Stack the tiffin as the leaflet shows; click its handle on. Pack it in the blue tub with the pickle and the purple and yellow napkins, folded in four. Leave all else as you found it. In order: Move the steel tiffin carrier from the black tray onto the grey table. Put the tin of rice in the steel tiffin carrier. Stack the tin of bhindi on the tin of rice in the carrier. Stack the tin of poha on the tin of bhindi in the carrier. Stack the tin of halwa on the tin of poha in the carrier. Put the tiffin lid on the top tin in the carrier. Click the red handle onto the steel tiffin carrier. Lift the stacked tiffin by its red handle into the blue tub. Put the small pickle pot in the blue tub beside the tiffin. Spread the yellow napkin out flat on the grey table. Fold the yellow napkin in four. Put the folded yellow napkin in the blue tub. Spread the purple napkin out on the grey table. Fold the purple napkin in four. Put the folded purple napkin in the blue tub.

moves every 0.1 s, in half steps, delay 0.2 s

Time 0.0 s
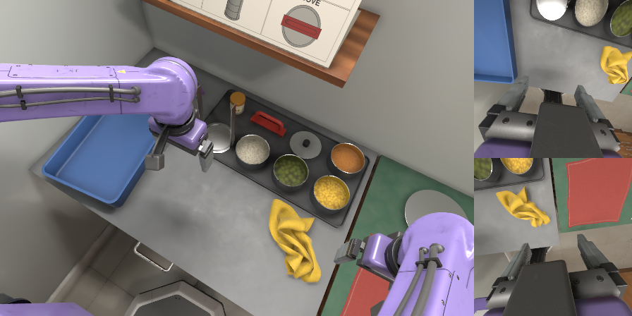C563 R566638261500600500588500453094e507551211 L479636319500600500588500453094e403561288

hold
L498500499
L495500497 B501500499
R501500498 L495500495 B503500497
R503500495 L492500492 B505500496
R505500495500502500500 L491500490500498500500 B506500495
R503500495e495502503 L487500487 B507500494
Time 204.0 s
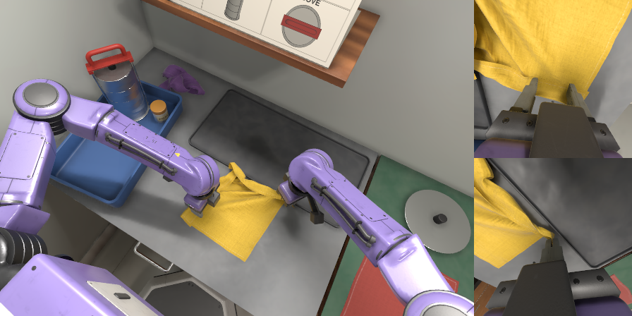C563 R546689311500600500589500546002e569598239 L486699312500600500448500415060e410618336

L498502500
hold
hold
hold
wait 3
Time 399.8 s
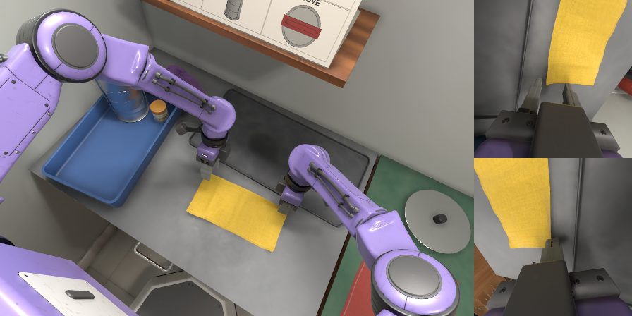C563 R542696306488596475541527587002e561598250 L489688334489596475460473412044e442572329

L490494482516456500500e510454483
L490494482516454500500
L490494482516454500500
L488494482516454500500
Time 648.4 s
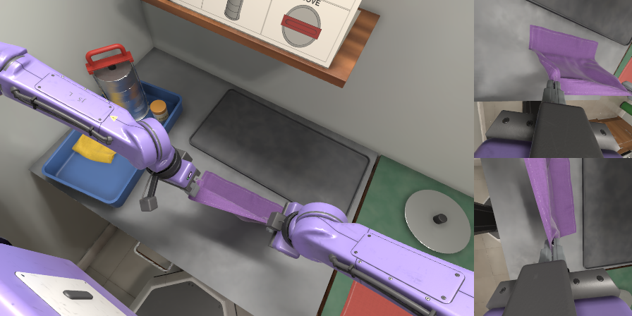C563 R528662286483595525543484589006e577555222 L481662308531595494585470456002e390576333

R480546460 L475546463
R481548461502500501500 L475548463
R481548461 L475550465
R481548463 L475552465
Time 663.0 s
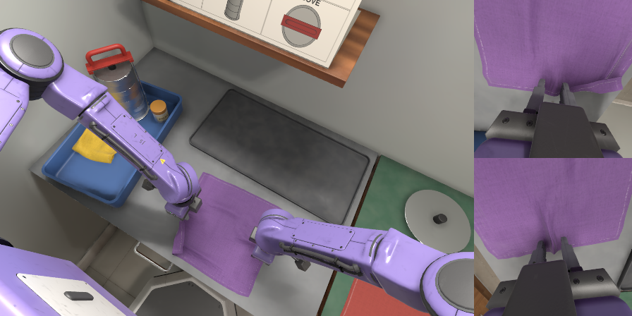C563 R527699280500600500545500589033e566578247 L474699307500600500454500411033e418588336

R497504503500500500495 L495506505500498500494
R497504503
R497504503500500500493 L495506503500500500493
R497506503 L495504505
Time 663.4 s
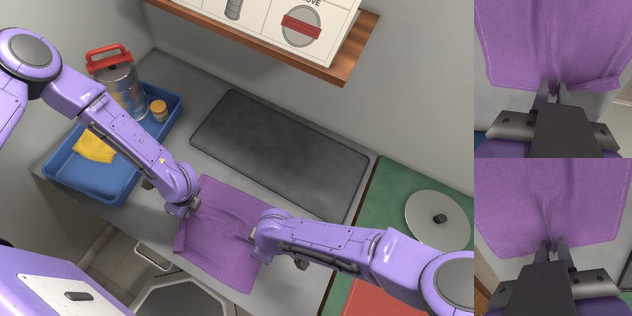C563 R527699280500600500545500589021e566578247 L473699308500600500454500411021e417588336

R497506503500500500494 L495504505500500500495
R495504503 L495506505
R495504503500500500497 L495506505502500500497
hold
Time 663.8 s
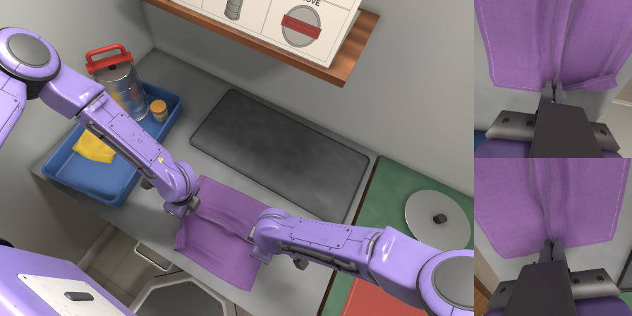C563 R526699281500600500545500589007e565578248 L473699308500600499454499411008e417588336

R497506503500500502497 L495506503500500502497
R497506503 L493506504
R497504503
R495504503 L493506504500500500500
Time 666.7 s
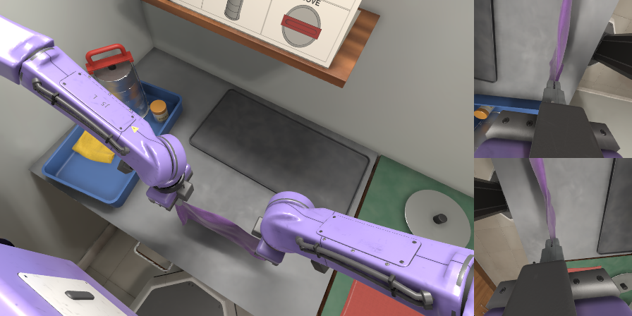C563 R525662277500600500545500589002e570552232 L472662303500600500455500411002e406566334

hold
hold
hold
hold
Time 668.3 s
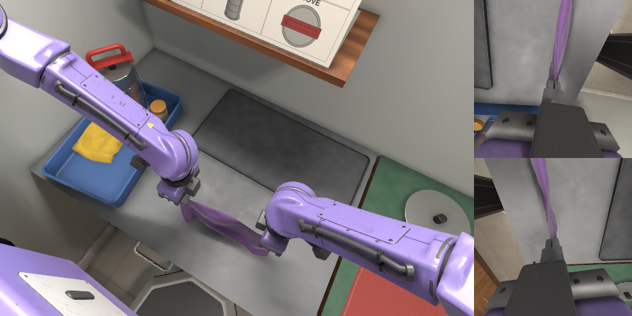C563 R528670281497600493545507589002e570558236 L475670308497600494455493411002e409570335

R522528542489500507500 L522528542487500507500
R522530542489500507500 L524530541489500507500
R522534540491500504500 L522532542491500504500e525536502
R522536540491500504500 L522534540491500504500e521536501
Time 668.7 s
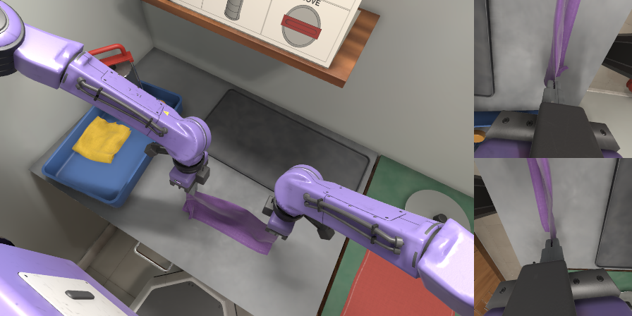C563 R531674287494599487544515589002e570566240 L478674314494599487456485412002e412574336

R519538539493500504500 L519538539493500504500
R519540535493500504500 L519542535493500504500
R518542533493500504500 L518544533493500504500
R518546531493500504500 L518546531
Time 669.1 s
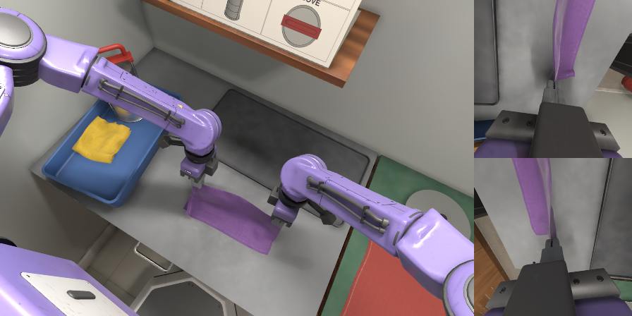C563 R535680294491598481544521588002e568574244 L482680320490598481456479413002e417580336

R517548529495500503500 L517548529494500501500
R515548527497500503500 L515548527496500501500
R512546524496500501500 L514546523496500501500
R511542520 L511540522
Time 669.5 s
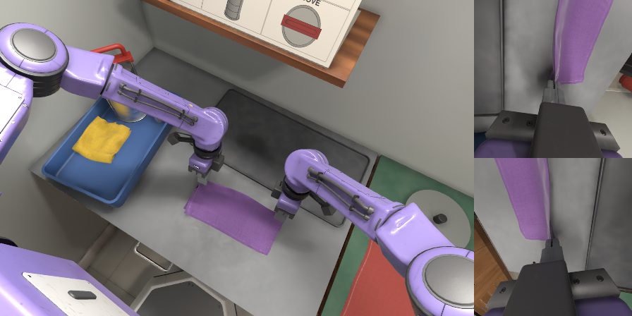C563 R538688300488597477543526586002e565583249 L485688326488597477456474414002e422586336

R508532515 L508530517498500500500
R507522511500500500500 L505522511
hold
hold
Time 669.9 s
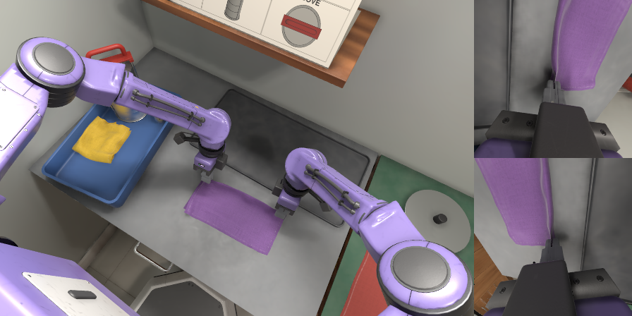C563 R540695303488596475543528586002e561590252 L487695330488596475457473414002e426592335

R500502500
hold
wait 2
R500498500500500500526 L500500500500500500526
hold
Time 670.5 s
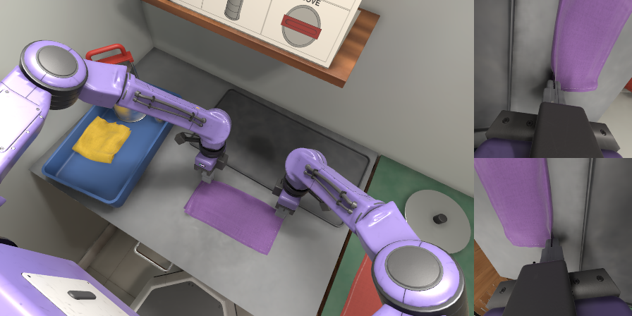C563 R540696304488596475543528586002e560592252 L487696330488596475457473414002e427593335

hold
hold
L500498500
hold
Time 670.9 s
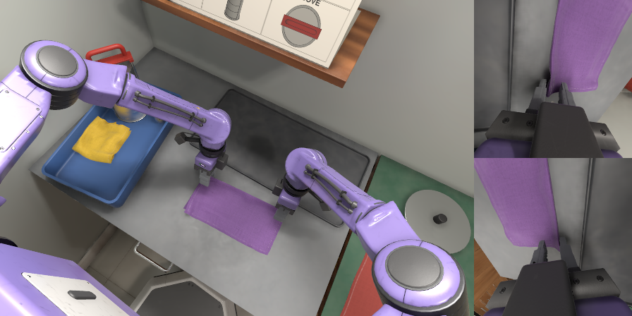C563 R540696304488596475543528586028e560592252 L487696330488596475457473414028e427593335

R500498502 L500496500
R500496502 L500496502
R501494504 L503494503
R503490505 L503492505
R506486509 L506486509
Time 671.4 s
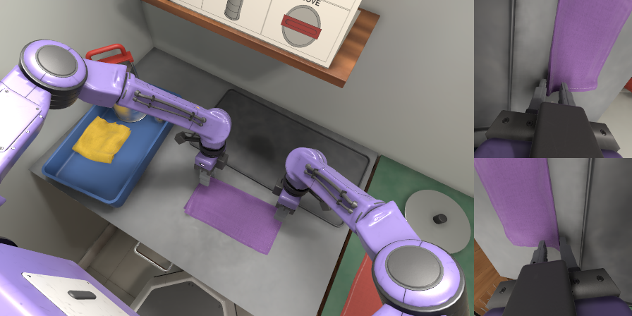C563 R540695304488596475543528586028e560592252 L487695330488596475457473414028e427592335

R508480515502502500500 L508480515502500500500
R508474517507504496500 L508472517507500496500
R508466515516510490500 L508466515517500492500
R507460511523514486500 L505460511524498488500
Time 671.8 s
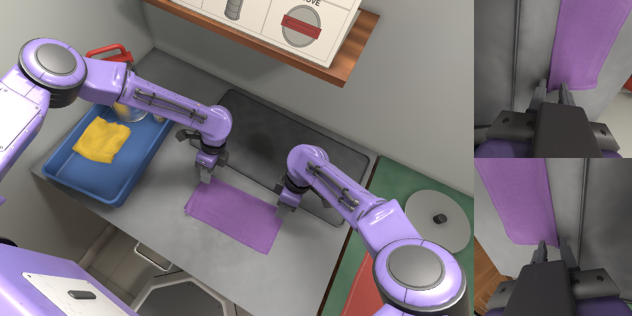C563 R541693305488596475543527586028e560591252 L488694332488596476457473414028e427591335

R504454507531518482500 L504456507532498486500
R501456504529522483500 L498454507529498485500e468450505
R500464500525526486500e512436481 L489454507526500488500e464454504
R497476495516532490516 L478460509518500490516e453462503
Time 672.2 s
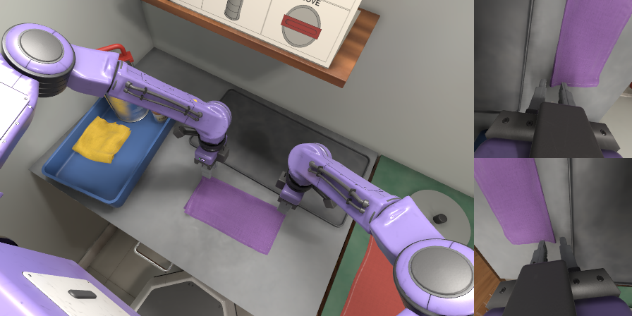C563 R542688307492599485549517586028e563582250 L489689334492598485456483412028e424585336

R493488489509538496500 L467464510e451468501
R492496485502544500500 L460468512e453478501
R492500483500546502500 L456468513e451480499
R491502481499546502500 L455470511e448482498
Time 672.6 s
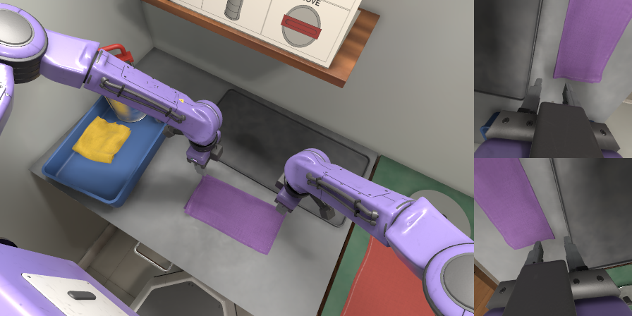C563 R542683307499600500565501576044e564572248 L486681335500600499456499410044e417577336

R492500483499546502500 L455470511
R491500481499546502500 L453472509
R492502483499546502500 L453470511
R491502481500546502500 L453470511
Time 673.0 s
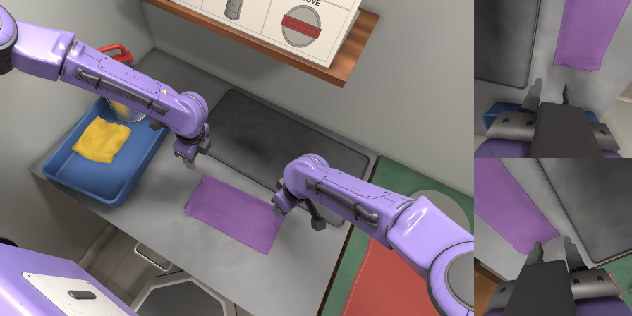C563 R541683305498600500581501559044e563569248 L480676337500600500456500410044e409574336

R492502483500546502500 L455470511
R492502483500546502500 L453472511
R492500483499546502500e492486502 L453470511
R492502483499546502500e492486502 L453470511
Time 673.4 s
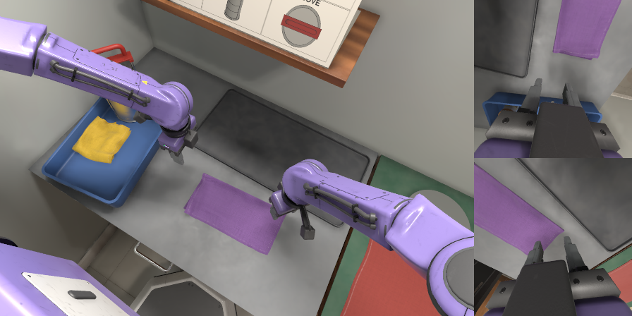C563 R539683301497600500594503533044e561566248 L471670339500600500456500410044e400571334

R492500483499546502500e490484502 L453470511e444500482
R492500483499546502500e486482503 L455470511e444502482
R491502481499546502500e485482506 L455472511e446504480
R490502482499546502500e485482506 L455470511e447502478
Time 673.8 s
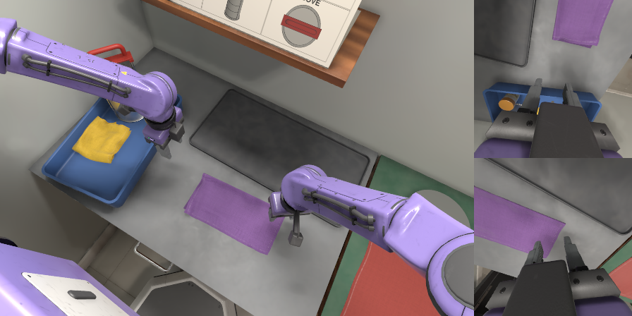C563 R538683299496600501600504507044e560563249 L463665341500600500456500410044e390570332

R492502483500546502500e483482506 L453470511e447504478
R492502483500546502500 L455470511e449506475
R492500485500544502500 L455472511
R492500485499538502500 L463476509
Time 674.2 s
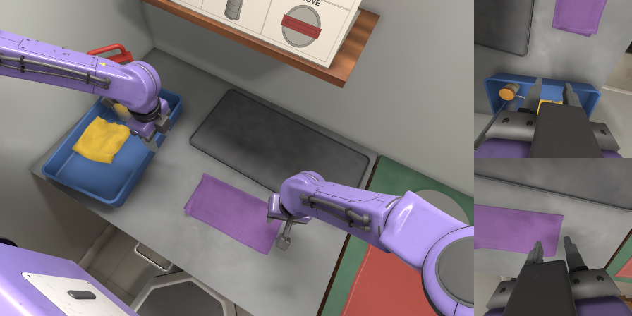C563 R536684296495600501598505480044e557560250 L456661343500600500456500410044e381571328

R495500489498530500500 L471482507
R496500493500520500500 L482488504
R499500496500510500500
hold
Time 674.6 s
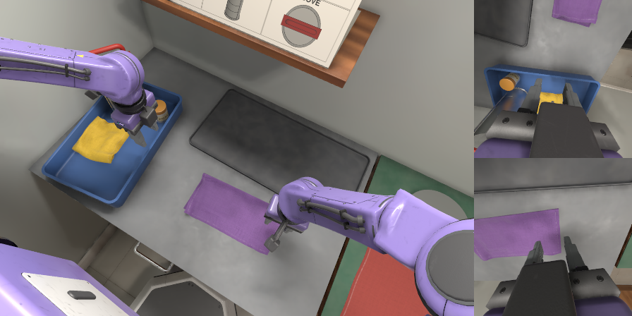C563 R535684294494600502591506458044e554558251 L449656345500600500456500410044e373572324

hold
R500504500 L500500500
R500508500
R498516499
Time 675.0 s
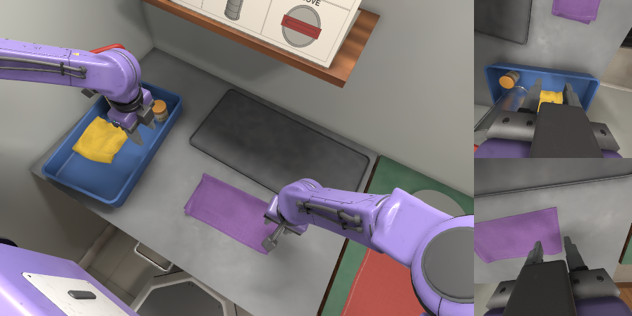C563 R535684293495600503589506454044e553557251 L448656345500600500456500410044e372572323

R498524499500500498500
R499532496
R500538498500502498500
R499540496500502498500
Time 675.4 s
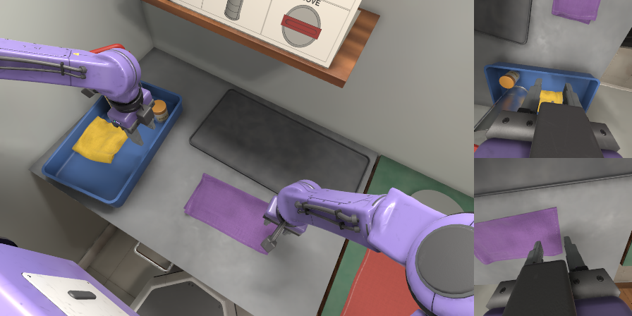C563 R535686293495600503589506454044e553558252 L448656345500600500456500410044e372572323

R500540498
R499538496498500499500
R500534498500500498500
R499526496
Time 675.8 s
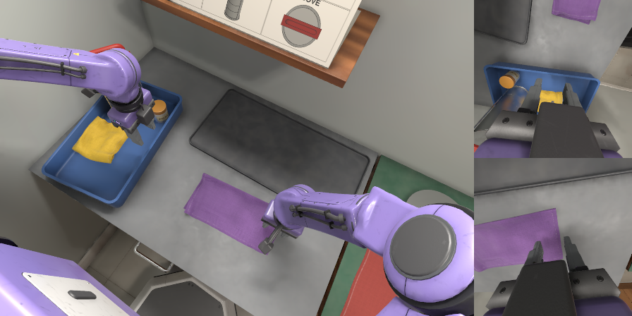C563 R535692293496600502588505453044e550563255 L448656345500600500456500410044e372572323

R500516498500502498500
R500508498
R500504500
hold
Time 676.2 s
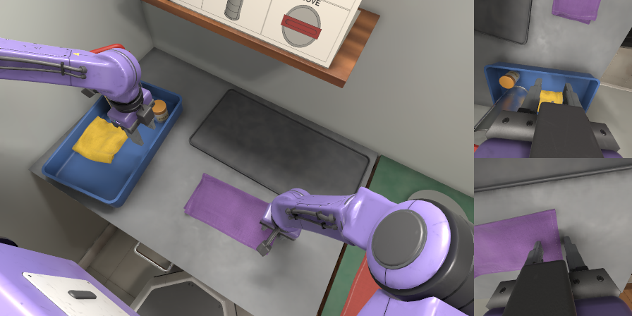C563 R535697292497600501588504453044e549566257 L448656345500600500456500410044e372572323

hold
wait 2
R500502500
R500504500
R500506500
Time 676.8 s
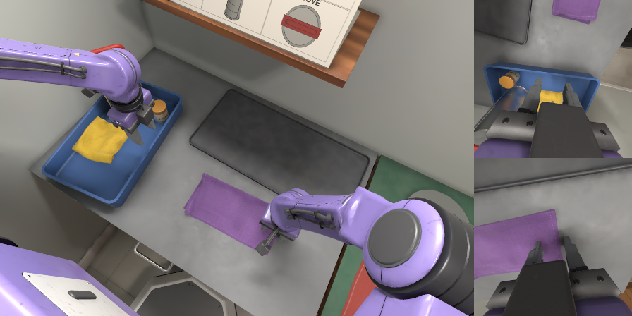C563 R535698292497600501588503453044e548567258 L448656345500600500456500410044e372572323

R500506500
R500506500
R500506500
R500506500
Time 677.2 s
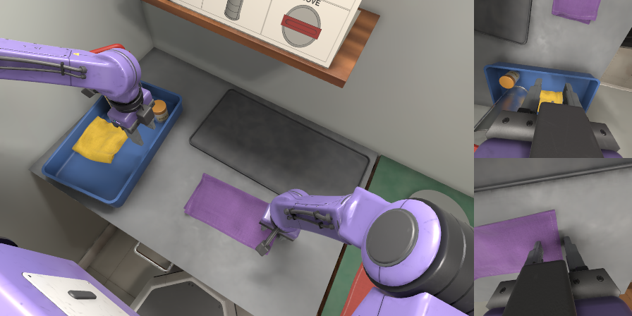C563 R535699292497600501588503453044e548568258 L448656345500600500456500410044e372572323

R498508500500500500494
R496508501
R492506502500498502494
R491506504
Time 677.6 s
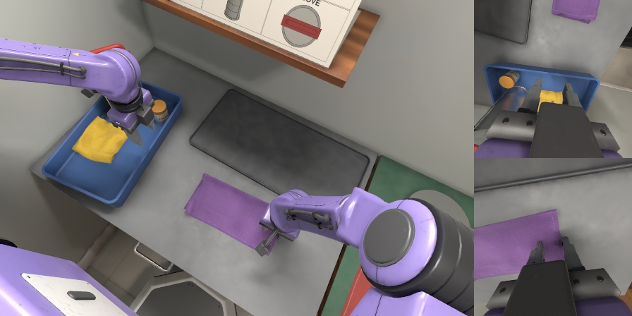C563 R535699292497600501588503453038e548568258 L448655345500600500456500410044e372572323

R493504504500500502493
R491504504500500502500
R490506502500500502493
R491504504
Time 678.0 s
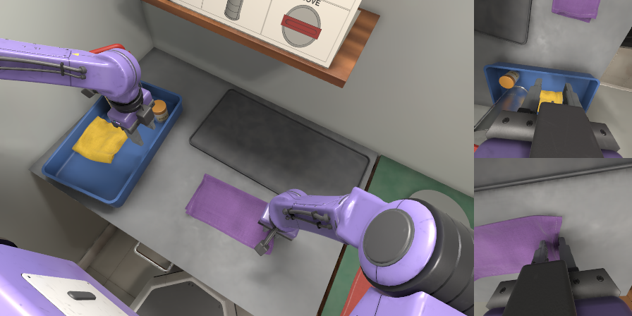C563 R534699293497600502588504453025e548568258 L448656345500600500456500410044e372572323

R490506502500500502495
R491504504501500504500
R491504504501500504495
hold
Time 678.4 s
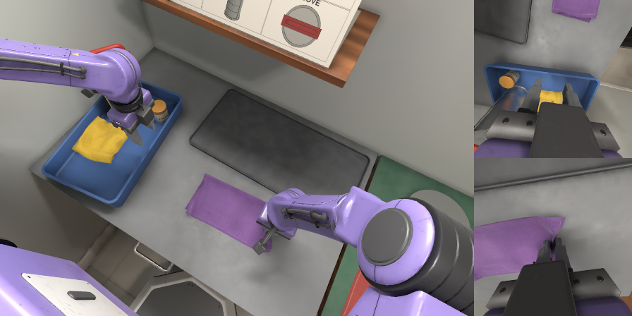C563 R532699293496600502588505453013e548568258 L448656345500600500456500410044e372572323

R494506501500500502497
hold
R496506501
R496504501
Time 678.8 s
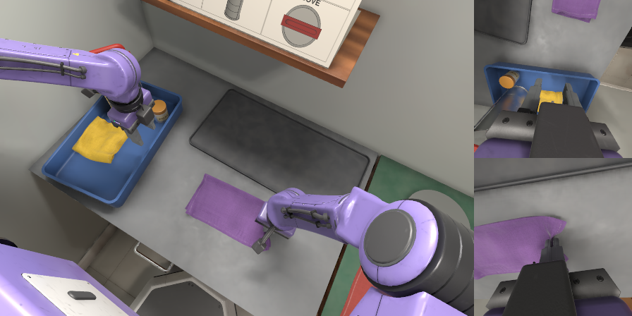C563 R531699294494600503588507453004e548569258 L448656345500600500456500410044e372572323

R496506501500500500497
R496506501
R496506501
hold
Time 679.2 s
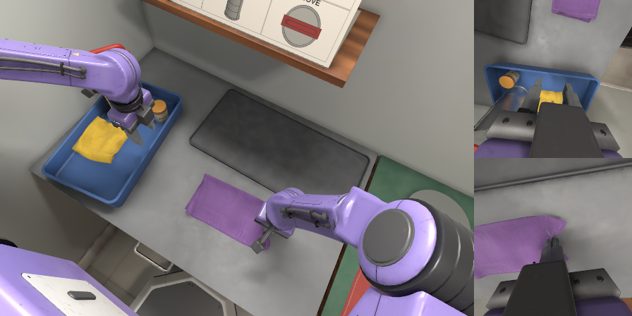C563 R531699294494600503588507453003e548569258 L448656345500600500456500410044e372572323

hold
hold
R498496500
R496492501498500499500
R492478502
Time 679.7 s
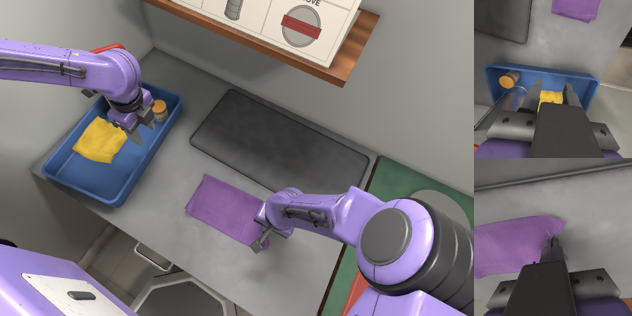C563 R530699295494600503588507453003e548569259 L448656345500600500456500410044e372572323

R489466505497498497500
R487454505497498495500
R483450508497498495500
R480452509496500493500
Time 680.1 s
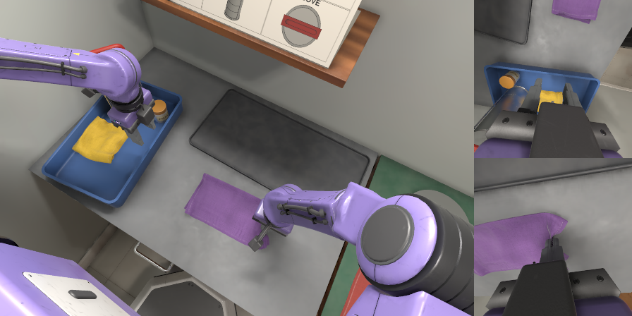C563 R529696295495600502588506453003e547566259 L448656345500600500456500410044e372572323

R476454512494500493500
R472456513494500491500
R473456515494500491500
R469460516495500489500
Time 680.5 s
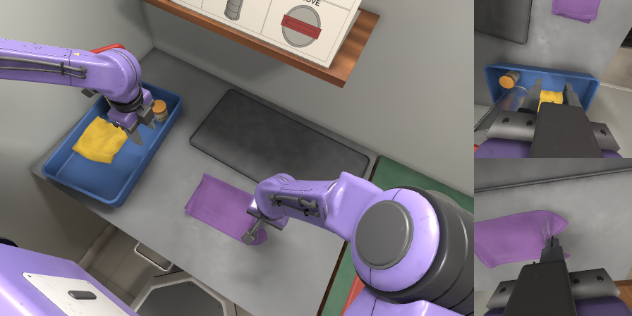C563 R526687297499600500589501454003e542560258 L448656345500600500456500410044e372572323

R467464516496500491500
R463470519496500491500
R460474520494500491500e469496507
R458476522494500491500e475502508
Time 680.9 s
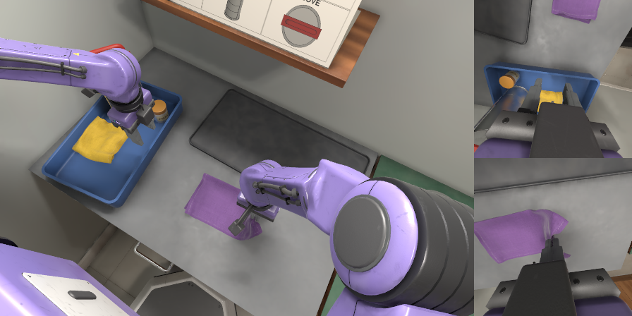C563 R521681299505600497588495454003e536555259 L448656345500600500456500410044e372572323

R456478521494500491500e483508508
R458482522496500491500e486514510
R456486523496500491500e488520511
R454494523496500493500e487530515
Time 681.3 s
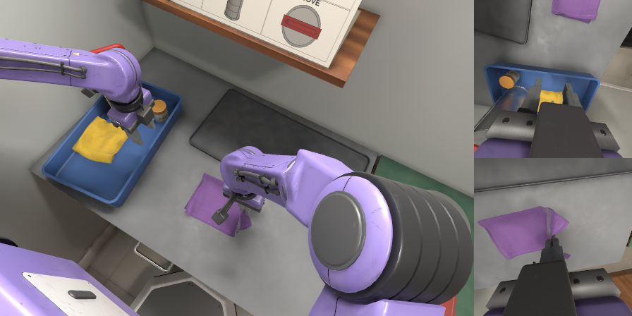C563 R514677303510599494588489454003e531555260 L448656345500600500456500410044e372572323

R454502523496500493500e488538517
R454510523496500493500e486542518
R454512523496500493500e482546519
R454516523498500492500e484552518
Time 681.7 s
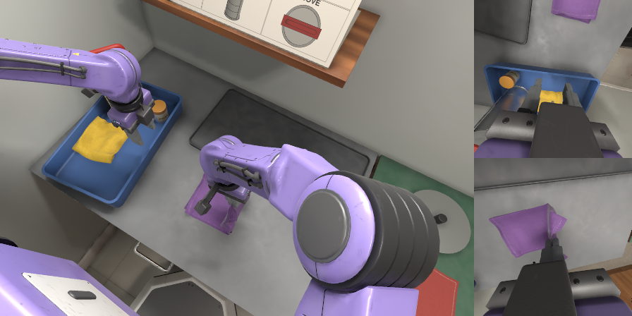C563 R506676307514599491587484454003e529559262 L448656345500600500456500410044e372572323

R456520523499500494500e486558518
R460526520499500494500e489562515
R461530519e487562513
R465534517e486562511
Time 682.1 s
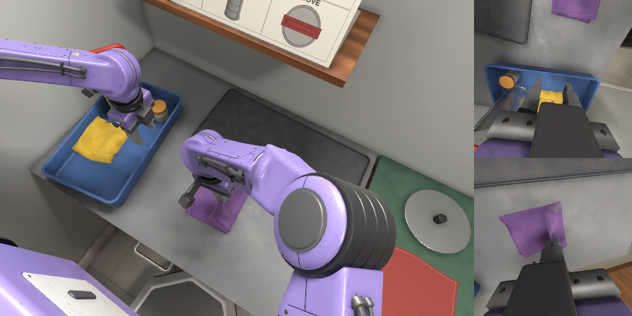C563 R499678311518598490587479455003e527568265 L448656345500600500456500410044e372572323

R467534516500500498500e485560508
R474528512e493552504
R481520509e493540504
R491512504e495524503
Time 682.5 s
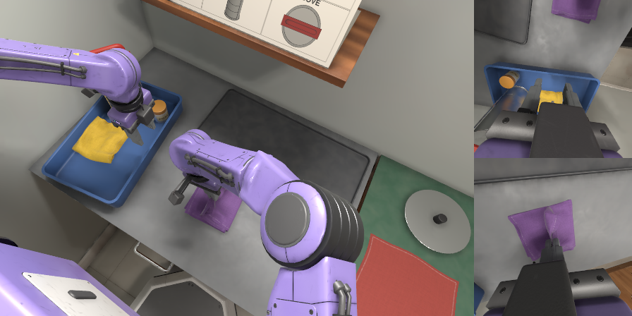C563 R494683313519598489586478455003e525578267 L448656345500600500456500410044e372572323

Re500510500
hold
hold
hold
